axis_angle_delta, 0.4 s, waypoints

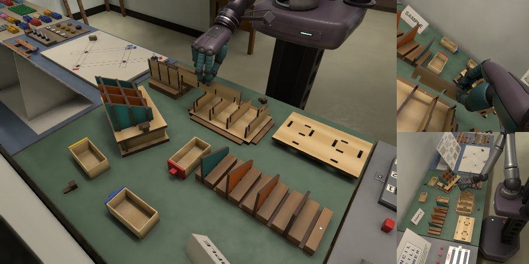R 431 -51 914, 26 0 -97, 97 0 26, 1, tips 14 39 123, 23 54 125, 7 55 125, -10 42 56, -22 42 51. Base. Camera 891 307 1277, -55 -47 -69, -64 77 -2

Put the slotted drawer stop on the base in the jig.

position: 1.0 5.3 -3.8; rotation: -0.03 0.99 0.11 4.2; gripper: 0.0; thumb: 0.2 1.8 -0.7; index: -0.2 -0.9 -0.4; middle: -0.1 -0.7 -0.3; ring: -0.1 -0.1 0.1; little: 0.1 -0.1 0.1
base: 0.0 0.0 0.0
